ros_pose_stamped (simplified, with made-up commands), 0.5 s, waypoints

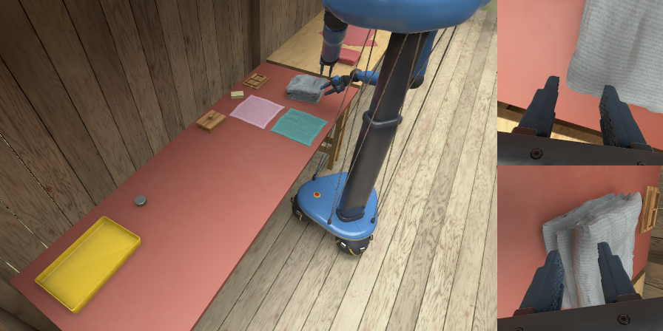R 404 38 902, 49 58 -65, 37 54 76, 38. L 547 -33 924, 0 1 -100, 60 80 0, 45. Base. Camera -1140 914 2055, 67 -16 -73, -26 -96 -3
right_pose: {position: {x: 0.4042, y: 0.0375, z: 0.9019}, orientation: {x: 0.284, y: 0.863, z: 0.387, w: 0.158}}
right_gripper: {position: 0.0382}
left_pose: {position: {x: 0.5467, y: -0.0335, z: 0.9236}, orientation: {x: -0.314, y: -0.949, z: -0.003, w: 0.001}}
left_gripper: {position: 0.0451}
base: {forward: 0.0000, left: 0.0000, turn_left: 0.000}

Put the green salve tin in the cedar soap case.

right_pose: {position: {x: 0.3898, y: 0.0200, z: 0.9251}, orientation: {x: 0.285, y: 0.862, z: 0.388, w: 0.158}}
left_pose: {position: {x: 0.5456, y: -0.0341, z: 0.9521}, orientation: {x: -0.314, y: -0.949, z: -0.026, w: -0.011}}
